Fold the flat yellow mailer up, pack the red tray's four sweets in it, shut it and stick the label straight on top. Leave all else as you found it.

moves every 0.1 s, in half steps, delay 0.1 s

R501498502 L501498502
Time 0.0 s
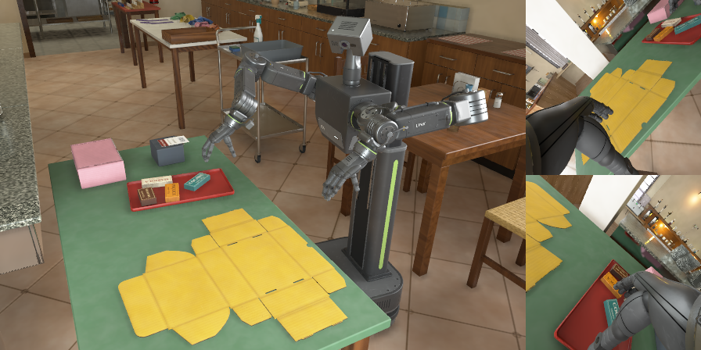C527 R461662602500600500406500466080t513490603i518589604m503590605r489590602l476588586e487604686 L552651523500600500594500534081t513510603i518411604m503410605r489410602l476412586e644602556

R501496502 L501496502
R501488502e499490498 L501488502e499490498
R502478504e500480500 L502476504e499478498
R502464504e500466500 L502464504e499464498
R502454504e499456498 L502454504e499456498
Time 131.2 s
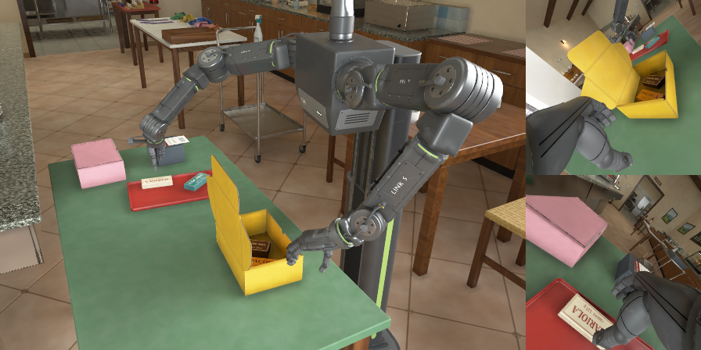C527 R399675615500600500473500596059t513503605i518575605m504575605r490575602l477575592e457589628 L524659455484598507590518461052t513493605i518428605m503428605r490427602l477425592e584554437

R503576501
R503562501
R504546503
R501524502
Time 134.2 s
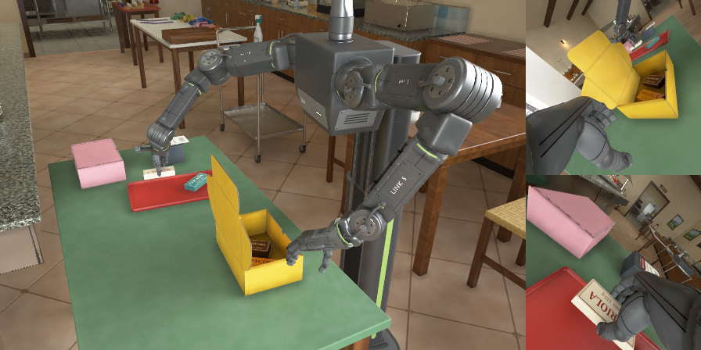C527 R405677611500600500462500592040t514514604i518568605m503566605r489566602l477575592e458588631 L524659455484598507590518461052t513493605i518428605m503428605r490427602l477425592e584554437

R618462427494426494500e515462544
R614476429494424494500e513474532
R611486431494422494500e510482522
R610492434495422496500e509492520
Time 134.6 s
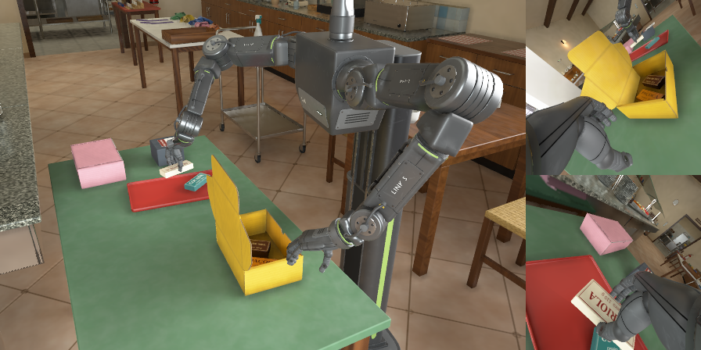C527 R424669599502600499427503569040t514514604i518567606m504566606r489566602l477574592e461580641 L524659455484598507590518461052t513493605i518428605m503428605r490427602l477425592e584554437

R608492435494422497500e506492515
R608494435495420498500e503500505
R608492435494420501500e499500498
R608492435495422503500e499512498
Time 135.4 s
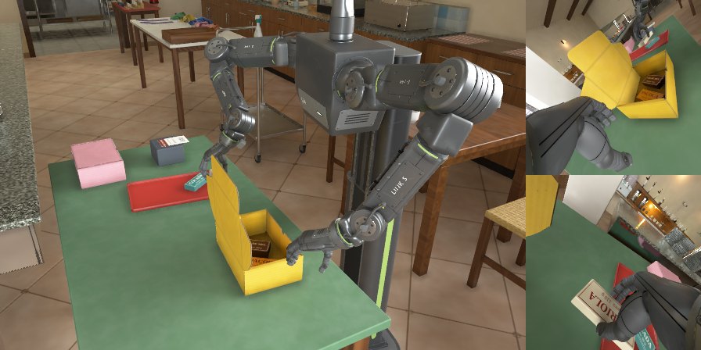C527 R461667575504600498402504482040t514514604i518567606m504566606r489566603l477574592e462584643 L524659455484598507590518461052t513493605i518428605m503428605r490427602l477425592e584554437

R581496377497430504500e463520390
R570498360497434504500e465518364
R562500350500438504500e470512352
R561502349500440504500e482508348
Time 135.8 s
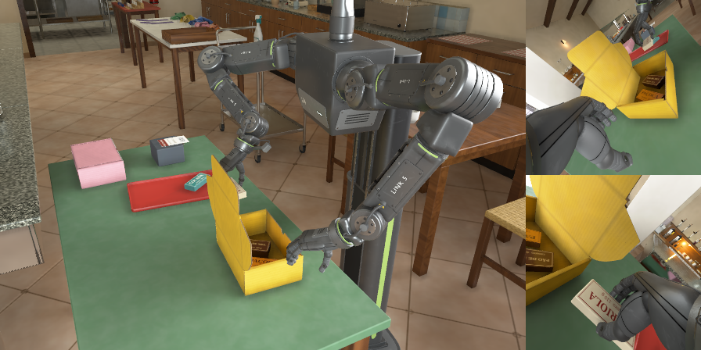C527 R475666555502600499418501443040t514514604i518567606m504566606r489566603l477574592e457588627 L524659455484598507590517461052t513493605i518428605m503428605r490427602l477425592e584554437

R559502348499442503500e493498349
R559502348499444503500e506510365
R558500346499444503500e521540388
R558500346501444502500e531558406
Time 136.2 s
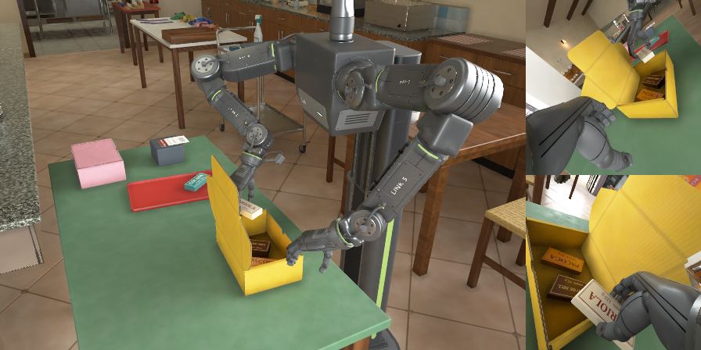C527 R485667529500600500443500418040t514514604i518567606m504566606r489566603l477574592e455589601 L524659454484598507590517461052t513493605i518428605m503428605r490427602l477425592e584554437

R556500347498442501500
R551500363497446499500
R541500387497456499500e534510416
R529498423497470499500e526512447
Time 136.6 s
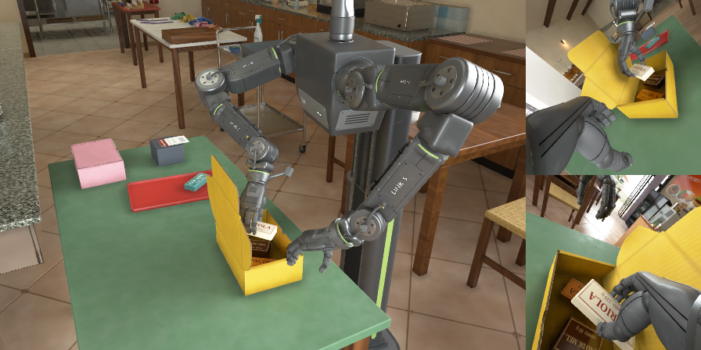C527 R495668503500600501473501404040t514514604i518567606m504566606r489566603l477574592e460596583 L524659454484598507590517461052t513493605i518428605m503428605r490427602l477425592e584554437

R517498459497482499500e516516475
Re507508492
hold
R501498502498500501500
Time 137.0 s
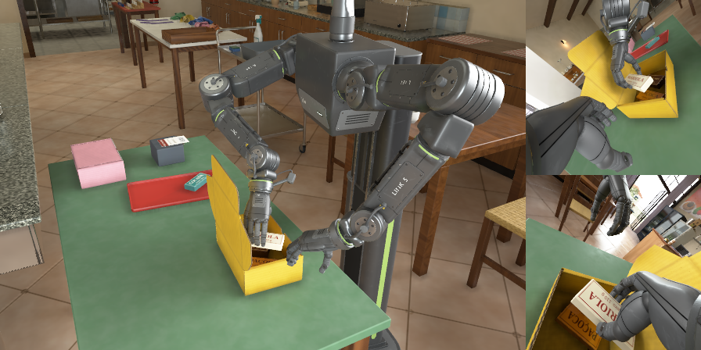C527 R498668493500600501486501401040t514514604i518567606m504566606r489566603l477574592e464598577 L524659454484598507590518461052t513493605i518428605m503428605r490427602l477425592e584554437

hold
Rm500494498r501497499l500499500
R501500502
R502516504e506524503
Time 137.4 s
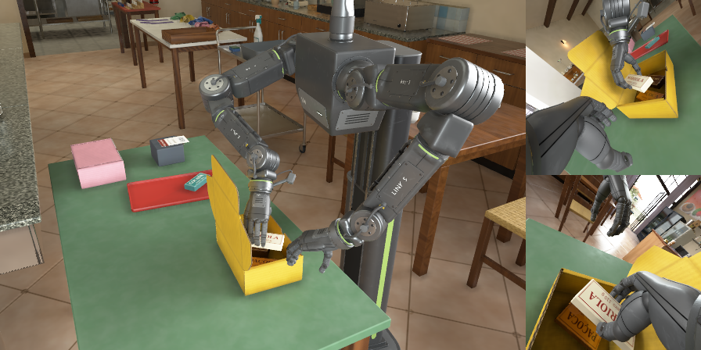C527 R498668493500600500487500401040t514514604i518567606m504566606r489566602l477573592e464598577 L524659454484598507590518461052t513493605i518428605m503428605r490427602l477425592e584554437

R502538504e515550510
R502568504e530582518
R501586502e541594521
R502578504e539580518
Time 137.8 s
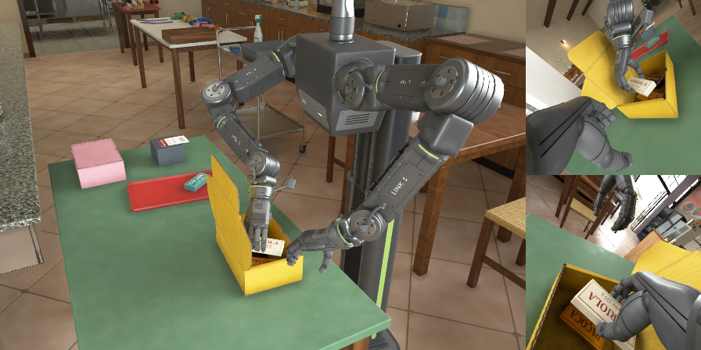C527 R498674493500600500487500401040t514514605i518567606m503566605r490565602l477573592e466605578 L524659454484598507590518461052t513493605i518428605m503428605r490427602l477425592e584554437

R502556504t499509499i500497500m500495500r500498500l500499500e531556511
R502530504t500503500i500499500m500498500r500499500l500499500e517530507
Rt500499500i500501500m500501500r500501500l500501500e510514501
Rt500499500i500502500r500501500
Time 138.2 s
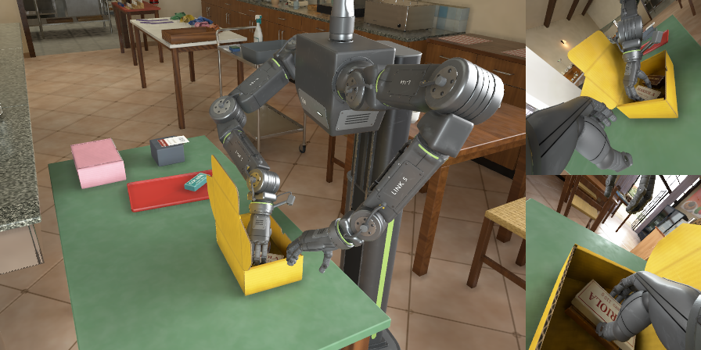C527 R498685493500600500487500401041t514513605i518567606m503566606r490566602l477572592e471616581 L524659454484598507590518461052t513493605i518428605m503428605r490427602l477425592e584554437

R501500502t500499500i500503500m500502500r500502500
Rt500498500i500503500m500503500r500503500l501501500
Rt500494500i500505500m500505500r500506500l500503499
Rt499494500i500503500l500502500
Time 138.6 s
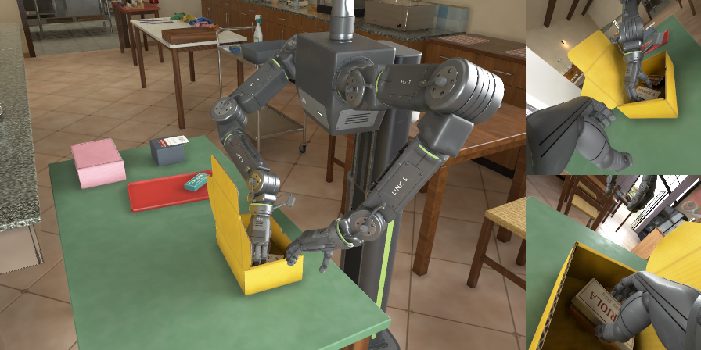C527 R498686493500600500486500401046t514510605i518571606m503569605r490568602l477574592e472617581 L524659454484598507590518461052t513493605i518428605m503428605r490427602l477425592e584554437

Rt499496500r500504500l500500501
Rl500499501
hold
hold
hold
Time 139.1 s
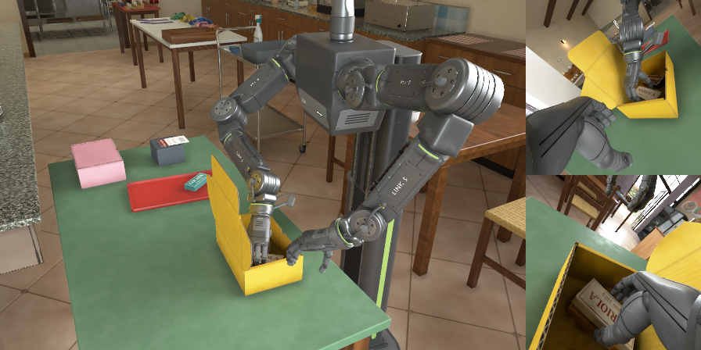C527 R498686493500600500486500401054t513506605i518573606m503572605r490573602l477574592e472617581 L524659454484598507590518461052t513493605i518428605m503428605r490427602l477425592e584554437

hold
hold
hold
R500498504
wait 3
R501480502
R501460502
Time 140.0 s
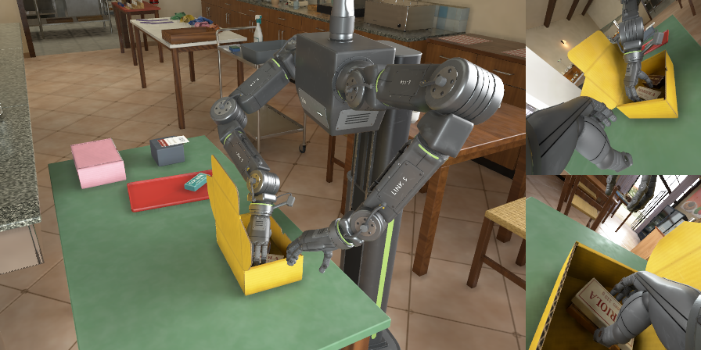C527 R498686493500600500486500401054t513506605i518573606m503572605r490573602l477574592e472617581 L524659454484598507590518461052t513493605i518428605m503428605r490427602l477425592e584554437

R501428502
R500408509500502500500m500501500
R492418545500512500500e464464535
R480442586500522500500r500501500l499502500e464480572
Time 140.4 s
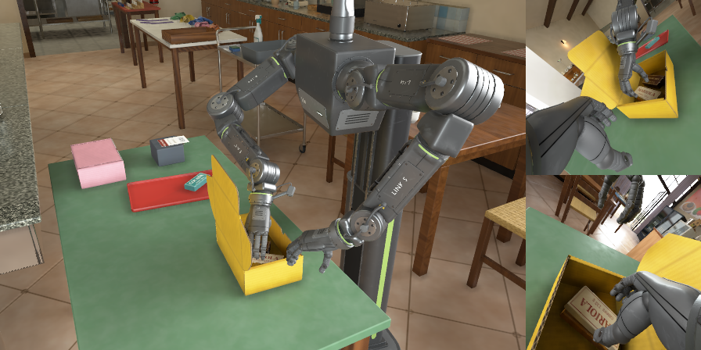C527 R498676493500600500486500401054t513506605i518573606m503572605r490573602l477574592e468612582 L524659454484598507590518461052t513493605i518428605m503428605r490427602l477425592e584554437

R467470620500532500500e470496605
R458486636500536500500t500499500i500501500m500501500e478504623
R454494643502540499500l500501500e489504631
R452496642502540499500r500501500e498500635
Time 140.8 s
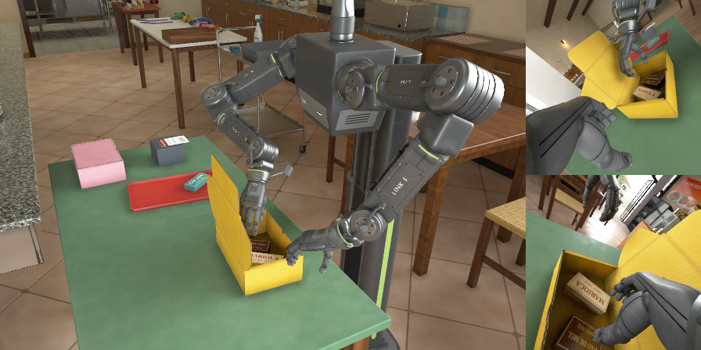C527 R493668510500600499470499405055t513505605i518573606m503573605r490574602l477575592e463610598 L524659455484598507590518461052t513493605i518428605m503428605r490427602l477425592e584554437

R452498642502540499500e506494638
R452498642500540500500t500499500m500501500e516486639
R453498644500540500500l500501500e526480641
R453498644500540500500i500501500r500501500e536472638
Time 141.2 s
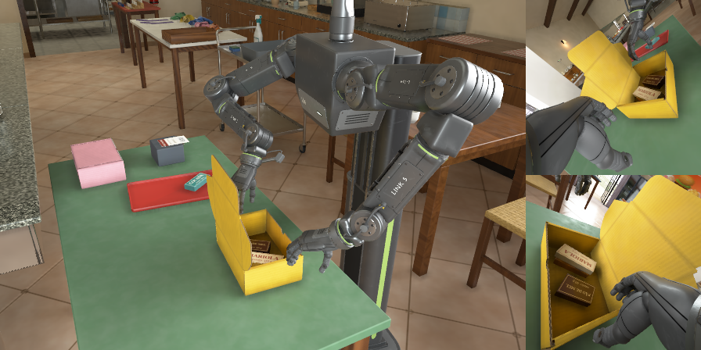C527 R484667534500600499449500414056t513505605i518574606m503574605r490574602l477576591e463610622 L524659455484598507590518461052t513493605i518428605m503428605r490427602l477425592e584554437

R450500643503540501500e545468635
R447500642503542501500t500499500i500501500m500501500r500501500e553458628
R440500637502546499500e557452617
R431502633500550500500t500498500i500501500m500501500r500501500l500501500e558448603
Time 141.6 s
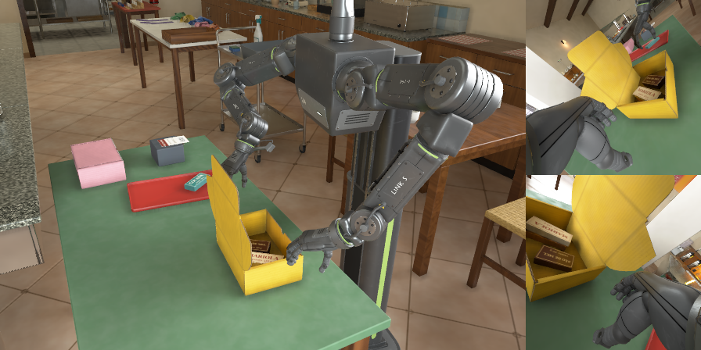C527 R475667559500600500430500429058t513504605i518575606m503575605r490575602l477577591e470604646 L524659455484598507590518461052t513493605i518428605m503428605r490427602l477425592e584554437

R420504625500554500500m500501500
R410504619501558502500i500502500m500501500r500502500l500502499
R405504615503560501500m500501500r500501500
R404504613503562501500t500499500m500502500r500501500
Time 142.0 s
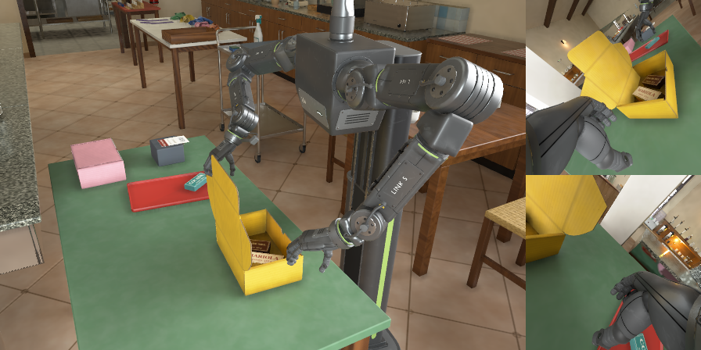C527 R462667580500600499411500455060t513503605i518576606m503576605r490576602l477577591e480596662 L524659455484598507590518461052t513493605i518428605m503428605r490427602l477425592e584554437

R404506613501562502500m500501500r500501500
R404506613501562502500t500498500i500501500m500501500
R404504613500560500500m500501500r500501500
R403504611500560500500i500502500r500501500e505482509
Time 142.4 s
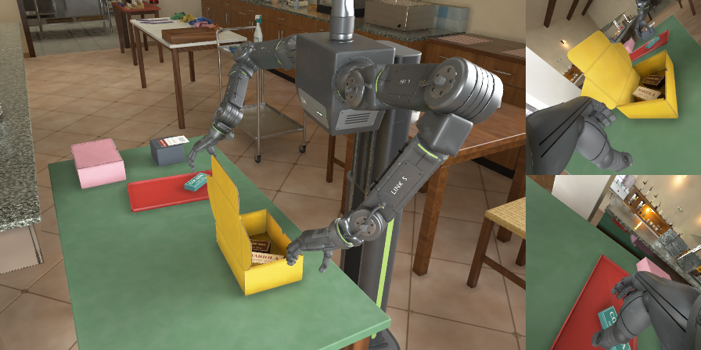C527 R445668600500600500401500490062t513502605i518577606m503577605r490577602l477579590e485591668 L524659455484598507590518461052t513493605i518428605m503428605r490427602l477425592e584554437

R403506611501558502500r500501500e496486500
R406508608501554502500m500501500r500501500
R421508593501546502500
R439506572501534502500
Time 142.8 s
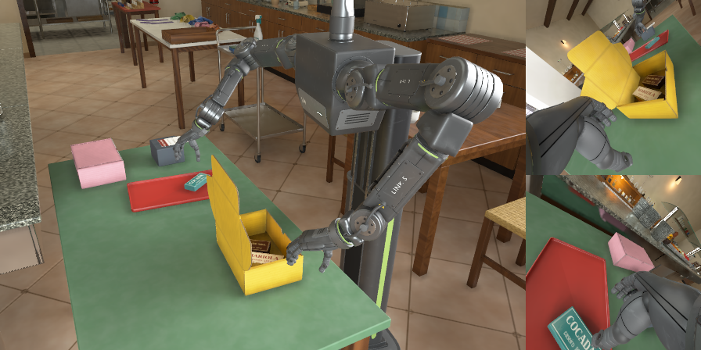C527 R428670619500600500403500525065t513500605i518579606m503578605r490578602l477579590e486588669 L524659455484598507590518461052t513493605i518428605m503428605r490427602l477425592e584554437

R464504542501520502500
hold
hold
hold
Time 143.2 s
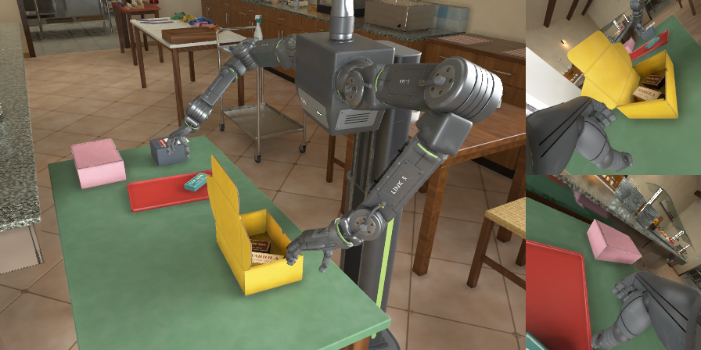C527 R419671628500600500408500539065t513500605i518579606m503578605r490579602l477579590e485589669 L524659455484598507590517461052t513493605i518428605m503428605r490427602l477425592e584554437

hold
hold
hold
R502500499
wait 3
B498503500
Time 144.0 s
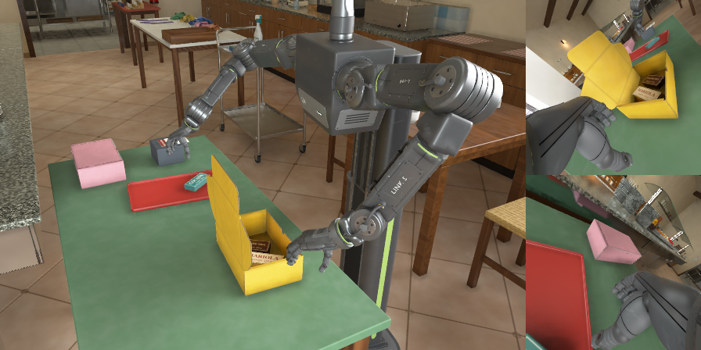C527 R419671628500600500408500539065t513500605i518579606m503578605r490579602l477579590e485589668 L524659455484598507590517461052t513493605i518428605m503428605r490427602l477425592e584554437

B490513500
B481526500
B474536500
R513488491 B473537500
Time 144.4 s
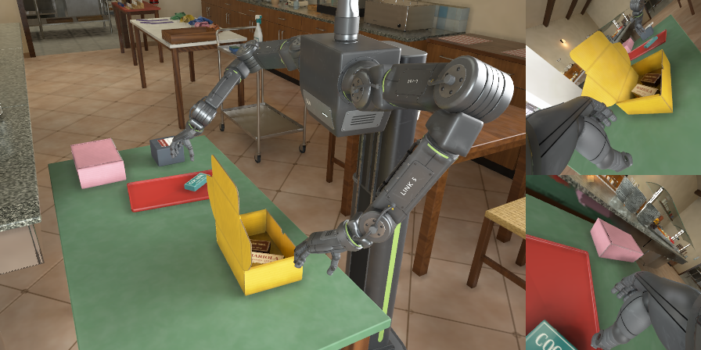C527 R426672624500600499408500539065t513500605i518579606m503579605r490579602l477579590e490589665 L531658450484599506590517461052t513493605i518428605m503428605r490427602l477425592e589554433

B477531500
B486519500
hold
hold
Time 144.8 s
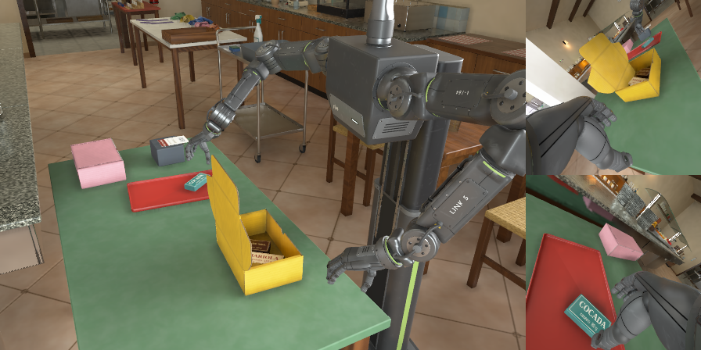C527 R440669613499600500408499539065t513500605i518579606m503579605r490579602l477579590e503589655 L545659439483598507590518461052t513493605i518428605m503428605r490427602l477425592e603554423

hold
hold
hold
hold
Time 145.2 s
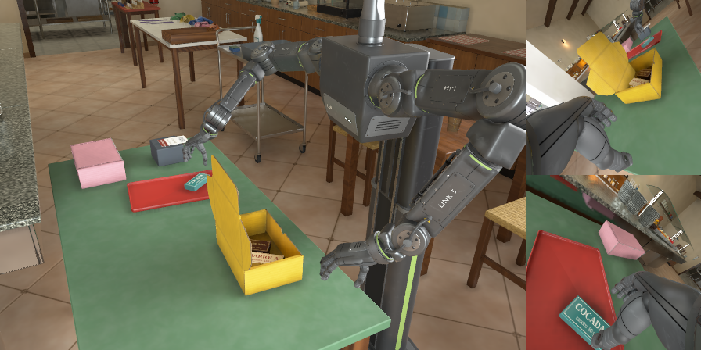C527 R437671615500600500408500539065t513500605i518579606m503579605r490579602l477579590e503589655 L542659442484599507590517461052t513493605i518428605m503428605r490427602l477425592e602554423

hold
hold
hold
hold
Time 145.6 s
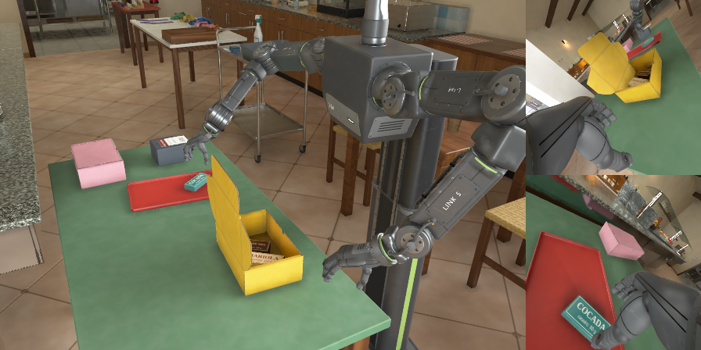C527 R438671614500600500408500539065t513500605i518579606m503579605r490579602l477579590e503589655 L543659441484598507590517461052t513493605i518428605m503428605r490427602l477425592e602554423

hold
hold
R501512502500502500500
R497528504500504500500
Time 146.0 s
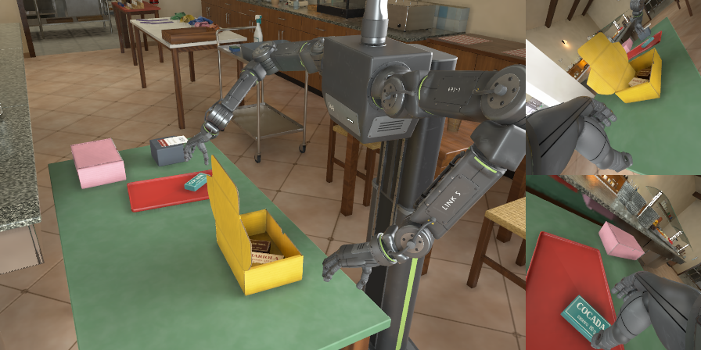C527 R438671614500600500408500540065t513500605i518579606m503579605r490579602l477579590e503589655 L543659441484598507590518461052t513493605i518428605m503428605r490427602l477425592e602554423

R494550506500506500500
R494566506500508500500
R497576506500508500500
R499576503
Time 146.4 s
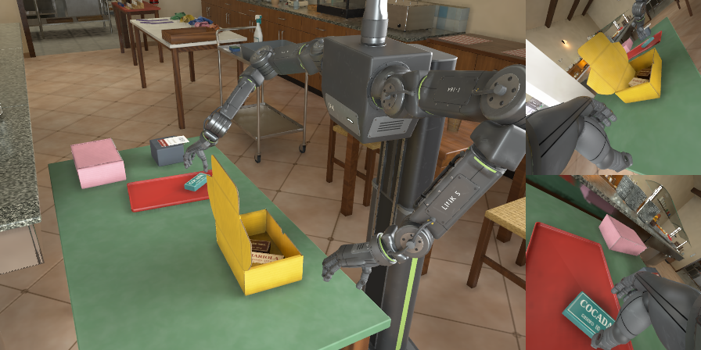C527 R437680615500600500410500543065t513500605i518579606m503579605r490579602l477579590e501592652 L543659441484598507590517461052t513493605i518428605m503428605r490427602l477425592e602554423

R501564502
R503550501
R503528501
hold
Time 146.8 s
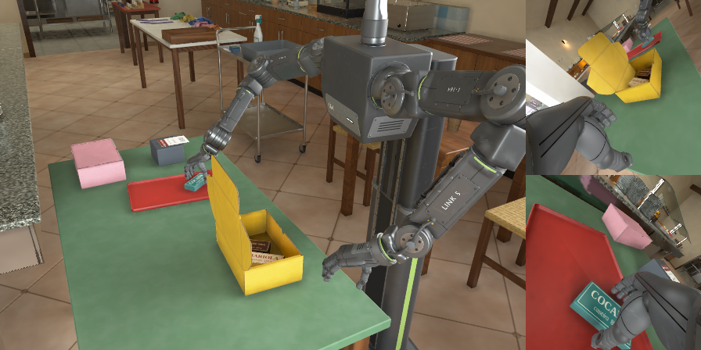C527 R437691615500600500410500544065t513500605i518579606m503579605r490579602l477579590e499599648 L543659441484598507590517461052t513493605i518428605m503428605r490427602l477425592e602554423

R501502502
Rt500501500i500499500m500497500r500497500l500493502
Rt500504500i500497500m500495500r500495500l500490502
hold
Ri500497500m500495500r500495500l500495500
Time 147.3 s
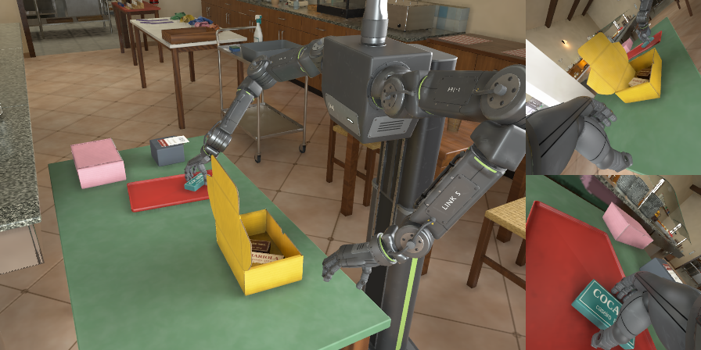C527 R437692616500600500410500544063t513501605i518578606m503576605r490576602l477573592e499600647 L543659441484598507590517461052t513493605i518428605m503428605r490427602l477425592e602554423

Rt500504500i500497500m500495500r500495500l500496500
Rm500495500r500495500
Rt500503500i500497500m500495500r500495500l500496500
Rt500503500i500497500m500495500r500495500l500496500
